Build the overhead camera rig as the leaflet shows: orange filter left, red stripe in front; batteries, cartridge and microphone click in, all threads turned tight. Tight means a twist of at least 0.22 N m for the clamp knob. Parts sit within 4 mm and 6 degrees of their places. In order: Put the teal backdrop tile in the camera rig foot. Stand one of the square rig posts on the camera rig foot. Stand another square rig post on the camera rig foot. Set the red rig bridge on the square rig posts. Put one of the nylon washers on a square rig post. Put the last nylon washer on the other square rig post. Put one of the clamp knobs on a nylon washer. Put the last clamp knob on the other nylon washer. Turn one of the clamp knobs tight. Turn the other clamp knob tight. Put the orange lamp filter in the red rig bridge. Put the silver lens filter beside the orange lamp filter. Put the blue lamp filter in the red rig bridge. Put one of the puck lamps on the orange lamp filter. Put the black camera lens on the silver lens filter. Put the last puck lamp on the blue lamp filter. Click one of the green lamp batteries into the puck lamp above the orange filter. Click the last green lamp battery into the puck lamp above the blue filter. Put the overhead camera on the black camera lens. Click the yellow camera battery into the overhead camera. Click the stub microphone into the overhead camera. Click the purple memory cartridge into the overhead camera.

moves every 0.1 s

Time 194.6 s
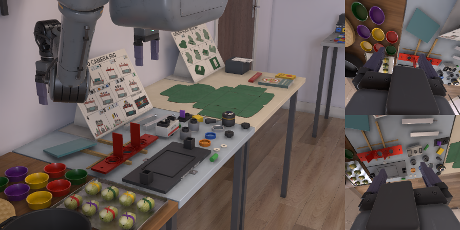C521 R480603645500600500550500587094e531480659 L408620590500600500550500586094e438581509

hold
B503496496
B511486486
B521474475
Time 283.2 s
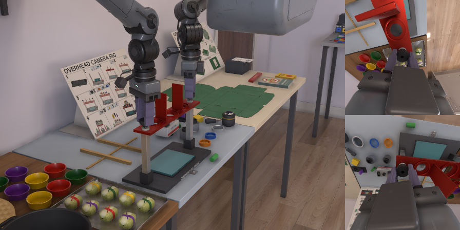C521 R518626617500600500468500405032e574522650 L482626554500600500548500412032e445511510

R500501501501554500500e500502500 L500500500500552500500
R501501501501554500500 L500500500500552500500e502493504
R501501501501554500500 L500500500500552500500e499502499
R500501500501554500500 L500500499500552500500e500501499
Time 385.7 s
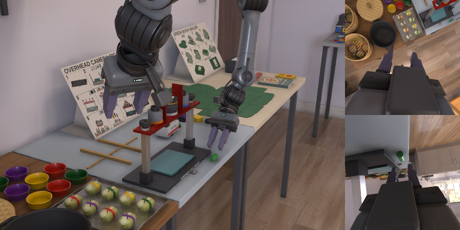C521 R539667598463564433587500451029e576546657 L476577449476583551591500542050e558488391

R500513501
R501518501500501500500
R501519501
R501514501
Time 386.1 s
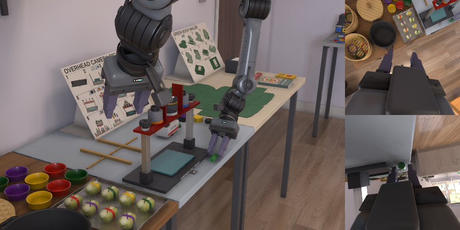C521 R539675599462564433587500451029e577552651 L476577449476583551591500542050e558488391

hold
hold
R500500500500500500479
hold
hold
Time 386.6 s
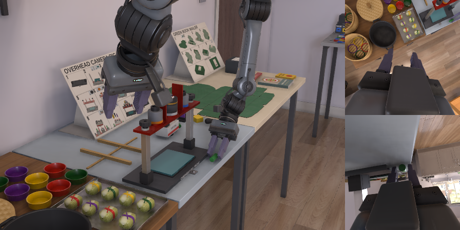C521 R539675599462564433587500451029e577554649 L476577449476583551591500542050e558488391

hold
hold
hold
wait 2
R499488498501499500500
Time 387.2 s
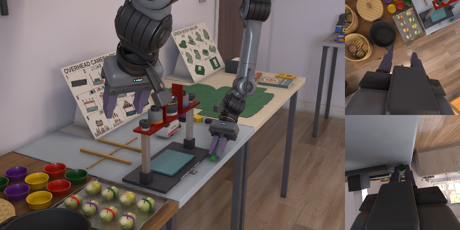C521 R539675599462564433587500451016e577554649 L476577449476583551591500542050e558488391

R498476493503498500500
R493470480507494500500
R490467464510489499500
R487463455513485499500e465472512
